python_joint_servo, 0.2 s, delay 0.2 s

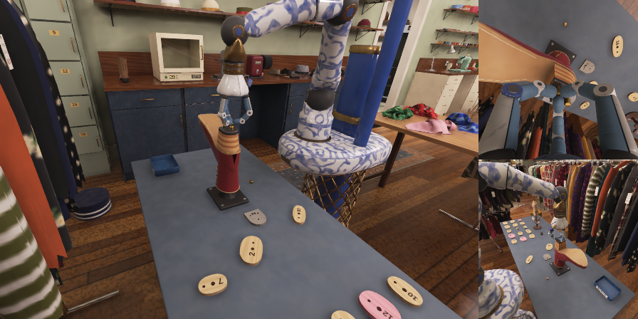R joints -55 27 -61 98 26 69 -102, 496 73 1027, 1 0 -100, 0 100 0, 7, tips 0 -11 132, 10 6 132, -10 6 132. Torso joints 508. Base. Camera 803 688 1257, -43 -78 -46, -88 47 4
arm.servo_j([-0.963, 0.476, -1.059, 1.714, 0.447, 1.208, -1.778])
arm.gripper.move(0.007)
arm.move_thumb(0.000, -0.011, 0.132)
arm.move_index(0.010, 0.006, 0.132)
arm.move_middle(-0.010, 0.006, 0.132)
torso.move(0.508)
base.move(0.000, 0.000, 0.000)

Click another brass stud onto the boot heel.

arm.servo_j([-0.956, 0.507, -1.056, 1.734, 0.478, 1.181, -1.803])
arm.gripper.move(0.000)
arm.move_thumb(0.000, 0.003, 0.122)
arm.move_index(-0.007, -0.004, 0.117)
arm.move_middle(0.008, -0.005, 0.116)
torso.move(0.507)
